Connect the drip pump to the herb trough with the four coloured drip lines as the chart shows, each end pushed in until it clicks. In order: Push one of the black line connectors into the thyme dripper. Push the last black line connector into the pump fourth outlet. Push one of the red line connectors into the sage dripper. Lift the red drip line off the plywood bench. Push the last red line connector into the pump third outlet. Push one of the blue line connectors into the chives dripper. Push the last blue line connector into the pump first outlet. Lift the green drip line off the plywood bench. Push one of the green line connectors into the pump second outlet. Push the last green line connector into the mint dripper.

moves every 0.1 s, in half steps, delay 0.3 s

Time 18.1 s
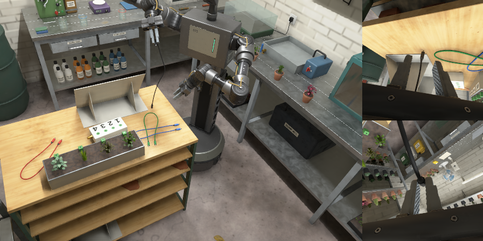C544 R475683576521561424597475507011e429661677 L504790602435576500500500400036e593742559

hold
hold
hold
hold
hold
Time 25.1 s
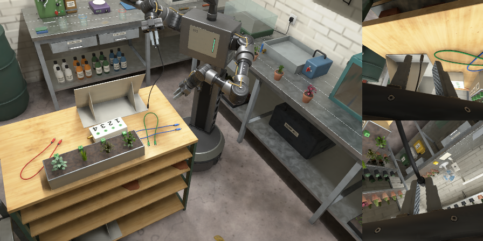C544 R475686576521561424597475507011e428662677 L504790602435576500500500400036e593742559

hold
hold
hold
hold
hold
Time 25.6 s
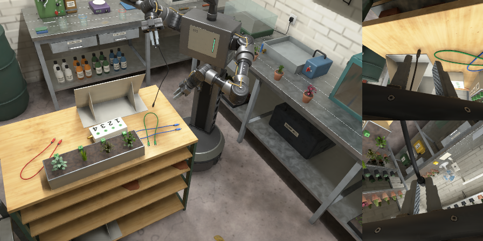C544 R475686576521561424597475507011e428662677 L504790602435576500500500400036e593742559

hold
hold
hold
hold
hold
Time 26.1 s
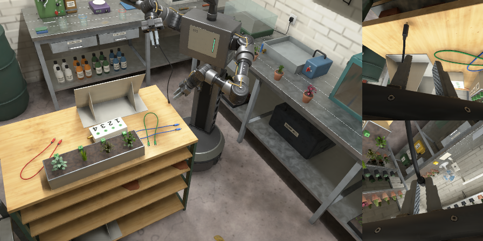C544 R475686576521561424597475507011e428662677 L504790602435576500500500400036e593742559

hold
hold
hold
hold
hold
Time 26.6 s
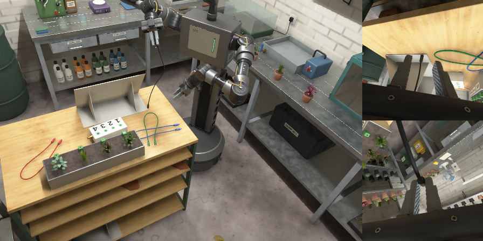C544 R475686576521561424597475507011e428662677 L504790602435576500500500400036e593742559

hold
hold
hold
hold
hold
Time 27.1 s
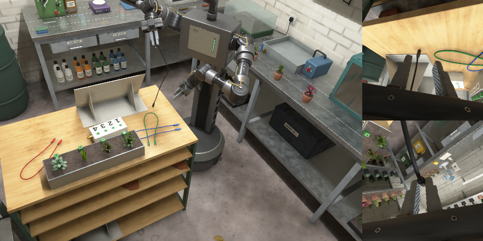C544 R475686576521561424597475507011e428662677 L504790602435576500500500400036e593742559

hold
hold
hold
hold
hold
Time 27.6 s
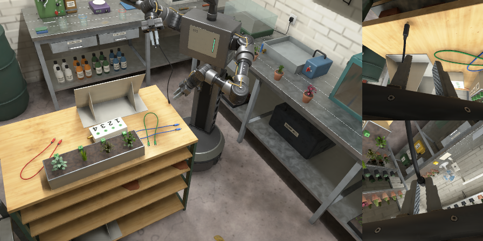C544 R475686576521561424597475507011e428662677 L504790602435576500500500400036e593742559

hold
hold
hold
hold
hold
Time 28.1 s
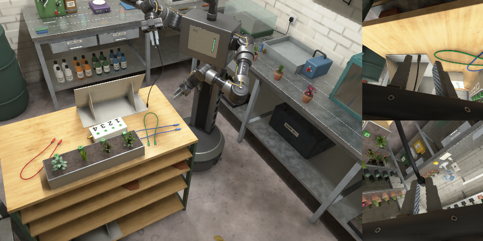C544 R475686576521561424597475507011e428662677 L504790602435576500500500400036e593742559

hold
hold
hold
hold
hold
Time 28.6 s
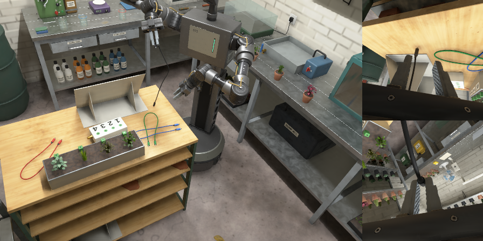C544 R475686576521561424597475507011e428662677 L504790602435576500500500400036e593742559

hold
hold
L492504499500500500492
L480512500
L459524499498500502500
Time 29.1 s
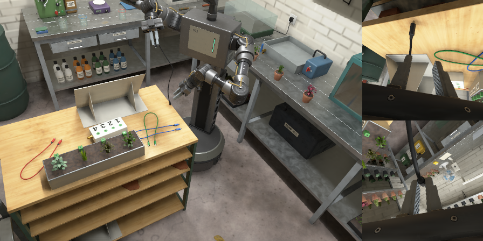C544 R475686576521561424597475507011e428662677 L504790602435576500500500400036e593742559

L443532498497500507500
L431540499495500507500
L426542497495500507500e467546529
L423544500495500507500e465542529
L422542498497500507500
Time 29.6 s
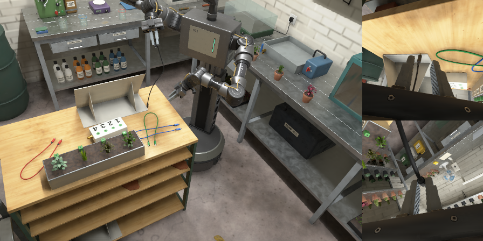C544 R475686576521561424597475507011e428662677 L495795601434575499500499400028e589747561

L422542498497500507500
L424540498
L429534501499500504500
L435526502
L449518501
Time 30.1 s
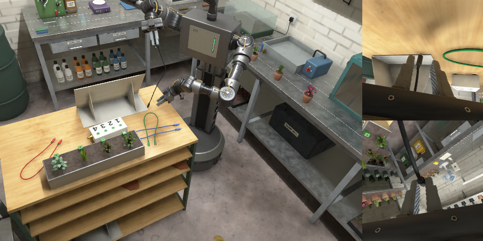C544 R475686576521561424597475507011e428662677 L475806600430572497500496400028e580757569

L464508501
R502498500 L478502500
L488500500
L494500499
hold
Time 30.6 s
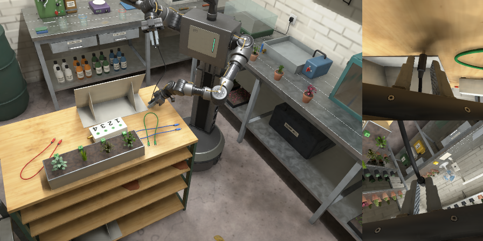C544 R475686576521561424597475507011e428662677 L462811601430571497500496400028e570761575

L500500500
L500500500500500500472
hold
hold
hold
hold
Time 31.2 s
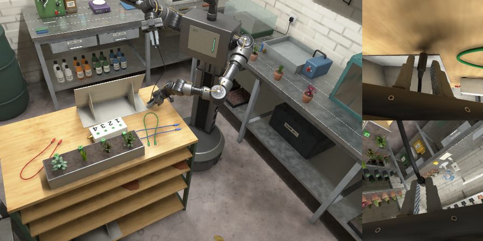C544 R475686576521561424597475507011e428662677 L461812600429571497500496400028e569761576

hold
hold
hold
L502500500500500500516
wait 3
R500500500
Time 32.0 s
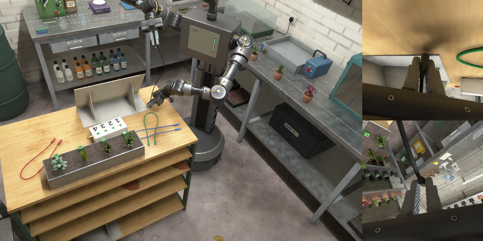C544 R475686576521561424597475507011e428662677 L461812600429571497500496400011e569761576

hold
L504498501
L510496500
L522490500e516494487
L541484501498500500500e529492478
L555480500e540492474
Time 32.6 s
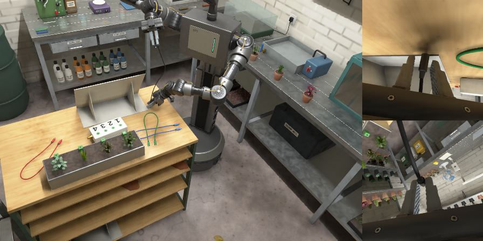C544 R475686576521561424597475507011e428662677 L462811600429571497500496400027e569761576

L565480500
L559482501
L545488502
L525492502
L510496500
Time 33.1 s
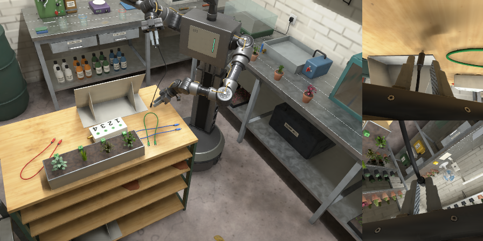C544 R475686576521561424597475507011e428662677 L474807600429570496500495400027e577759571

hold
hold
hold
hold
L490506502499498504500
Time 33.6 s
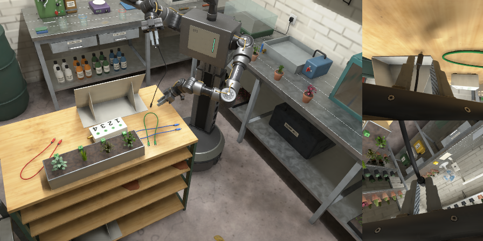C544 R475686576521561424597475507011e428662677 L478806601429571496500495400027e582759569

L480512502498496509500
L466522502496494513500
L455524500495494515500
L456522502496494513500
L464514501
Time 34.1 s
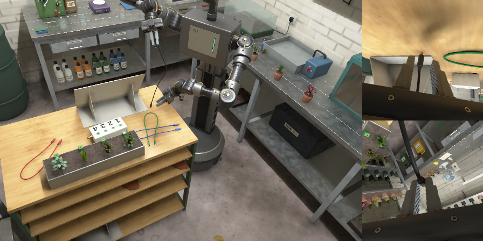C544 R475686576521561424597475507011e428662677 L475807601427568494502494400027e582761570

L475506498
L486502501
L494500501
hold
hold
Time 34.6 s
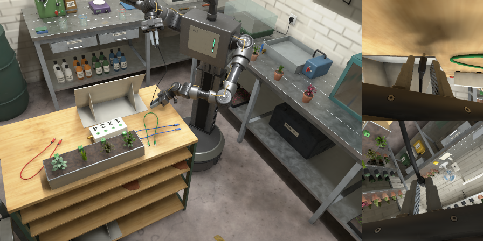C544 R475686576521561424597475507011e428662677 L466811601423563491505492400027e579767575

L502500500498500500472
hold
hold
L500500500
hold
hold
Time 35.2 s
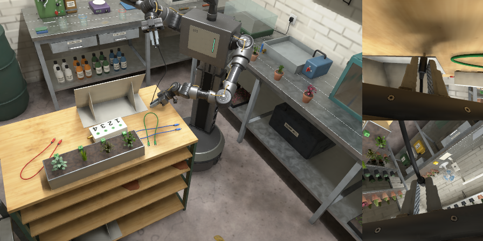C544 R475686576521561424597475507011e428662677 L466811601422562490505491401012e578768576

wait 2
R500500502503504493500 L500494500e497490494
R501502504506508489500 L500484500
R501504508510514478500 L500466500500502500500
R502506512515518469500 L502448498502504498500
R501510518521526460500 L503426495501508496500
R500512522524530455500 L504408491501514494500e482428467
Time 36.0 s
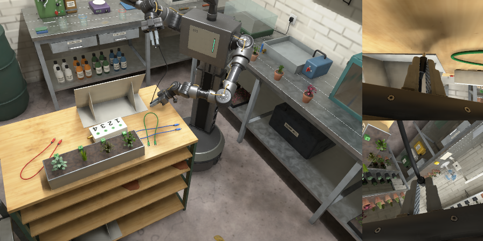C544 R475686576522562424596471504011e428663677 L466810601422562490505491401011e578766575

R501516526528534452500 L506396487501522492500e481406461
R501518530528534452500 L511394480500526490500
R502524534530534454500 L513392473500528488500
R503526536530534454500 L516394467502530487500
R501528538530536456500e483518515 L517394462502532489500
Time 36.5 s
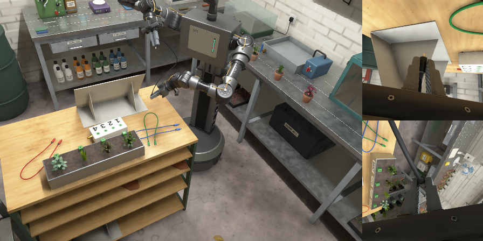C544 R476689581527566430578442476011e426665677 L467792599424565498496492400011e575753569

R501530540530538456500 L521398458502534489500
R502532542533538457500 L522402455502538489500
R502534542535538457500 L524408455504542491500
R499538541535538459500 L521422460505540493500
R499540539536538461500 L516440467505536493500
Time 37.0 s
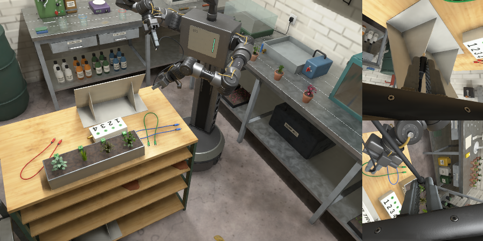C544 R476696591535571439533430437011e421671680 L472763589434572519467494406011e575729561

R501544538536538463500 L511460480503526495500e485438509
R501546538536540465500 L506476489502518498500e493454505
R501548536536540465500 L505490495
R502550534538540465500
R503554528539540466500
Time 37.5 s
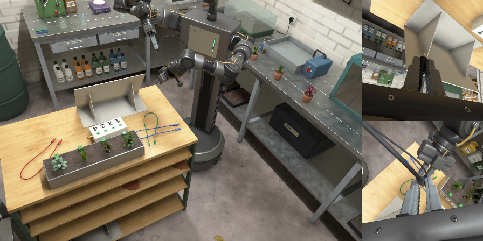C544 R476706601541575449486450415011e416678683 L476747581446574540440500420011e573710561

R500556524537538471500
R501554518532532476500
R501550514527526481500
R502538510516516487500e493520505
R501526506509508494500
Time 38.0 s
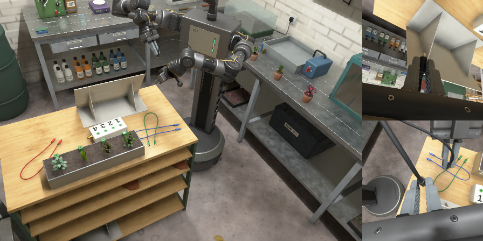C544 R476720608547578458447487416011e412687685 L477747581447575541438500421011e573707562

R501514504
R502504500500500500500
hold
R500498500
hold
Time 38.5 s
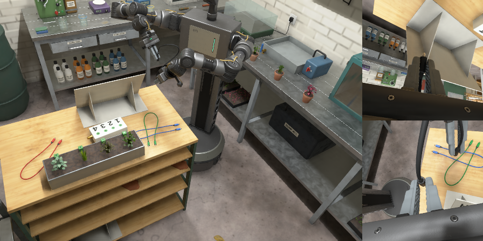C544 R476727610549579462438500421011e410692686 L476747581447575541438500421011e573707562

hold
hold
hold
hold
hold
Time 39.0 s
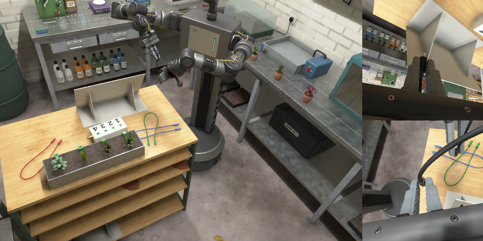C544 R476727610549579462438500421011e410692686 L476747581447575541438500421011e573707562

hold
hold
hold
hold
hold
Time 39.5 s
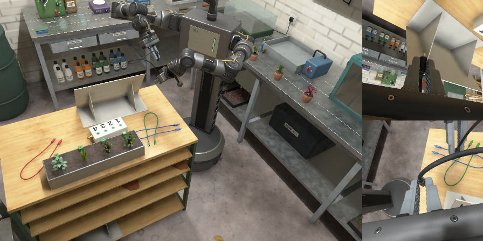C544 R476727610549579462438500421011e410692686 L477747581447575541438500421011e573707562

hold
hold
hold
hold
hold
